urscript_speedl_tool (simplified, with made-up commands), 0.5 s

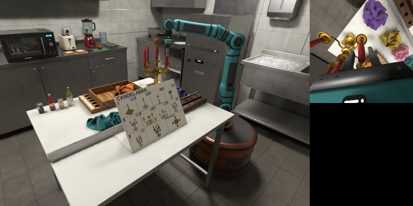R 100 340 1469, 0 100 0, 16 0 -99, 40. Base. Camera 663, 1 47 88, 100 -2 0

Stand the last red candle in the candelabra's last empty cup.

speedl(in_tool([0.009, -0.002, -0.090, 0.00, -0.03, 0.00]), a=5)
rq_move(163)
set_base([0.000, 0.000, 0.000])
